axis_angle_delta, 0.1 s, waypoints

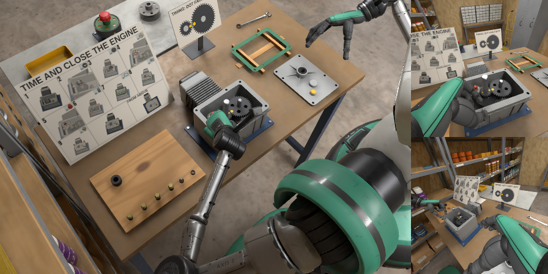R 370 -306 1128, -30 64 -71, 91 42 0, 96, tips 15 -12 123, 21 106 124, 4 106 125, -13 107 122, -28 104 102. L 388 57 1027, 1 -51 -86, -100 -1 0, 9, tips 15 -30 125, 15 -64 126, 6 -43 74, -10 -40 66, -21 -39 59. Base. Camera 5 471 1926, 39 -32 -87, -63 -78 0

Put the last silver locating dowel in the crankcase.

right position: 0.0 0.1 0.1; rotation: -0.21 0.74 -0.63 0.3; thumb: 0.0 0.0 0.0; index: 0.0 0.0 0.0; middle: 0.0 0.0 0.0; ring: 0.0 0.0 0.0
left position: 0.0 0.0 0.5; rotation: 0.98 0.20 0.02 0.7; gripper: 0.9; thumb: 0.0 0.0 0.0; index: 0.0 0.0 0.0; middle: 0.0 0.0 0.0; ring: 0.0 0.0 0.0; little: 0.0 0.0 -0.1
base: 0.0 0.0 0.0
